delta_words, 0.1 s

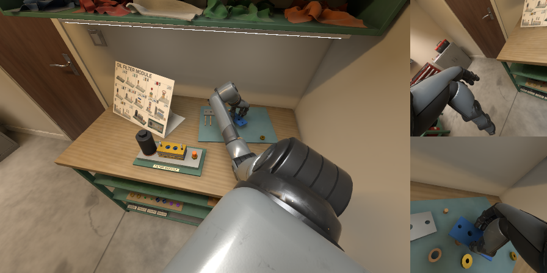R 181 564 665, 0 100 0, 85 0 53, 36, tips 16 20 124, 26 70 125, 6 74 124, -13 42 57. L -548 369 47, 0 100 0, 74 0 -67, 96, tips 17 13 122, 29 -106 123, 6 -107 125, -18 -107 121. Base. Head -48 48. Camera 624, 0 74 67, 100 0 0

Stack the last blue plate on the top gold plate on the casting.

R left 20 up 1 away 13 ccw 9 close 15t502513498i499493498m500495499r500499500 L right 0 B500500500
